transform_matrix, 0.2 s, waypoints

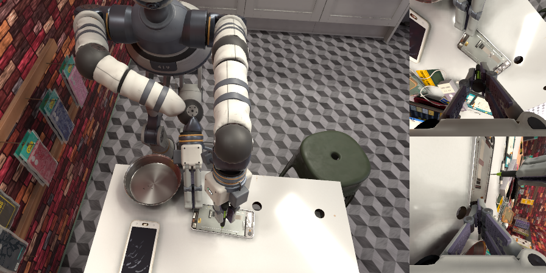R 579 156 23, 82 11 -56, 55 8 83, 0. L 631 231 91, 16 0 -99, -59 80 -9, 10. Camera 891 196 745, -59 -3 -81, -8 100 2
right matrix: -0.138 0.549 0.824 0.579 0.990 0.079 0.113 0.156 -0.003 0.832 -0.555 0.023; gripper: 0.000
left matrix: -0.790 -0.594 0.156 0.631 -0.600 0.800 0.005 0.231 -0.128 -0.090 -0.988 0.091; gripper: 0.010

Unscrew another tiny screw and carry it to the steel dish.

right matrix: -0.138 0.556 0.820 0.579 0.990 0.081 0.111 0.156 -0.005 0.827 -0.562 0.019
left matrix: -0.977 -0.148 0.153 0.631 -0.148 0.989 0.007 0.231 -0.152 -0.016 -0.988 0.091; gripper: 0.000
